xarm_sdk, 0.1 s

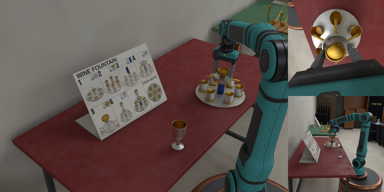R 214 -473 129, -1 0 -100, 95 -30 -1, 69. Camera 214 928 899, 23 -80 -56, -96 -27 -1
arm.set_servo_cartesian([213.8, -473.5, 129.3, -179.6, -0.1, 72.7])
arm.set_gripper_position(535)

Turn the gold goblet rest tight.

arm.set_servo_cartesian([213.2, -473.2, 129.1, -180.0, -0.3, 108.7])
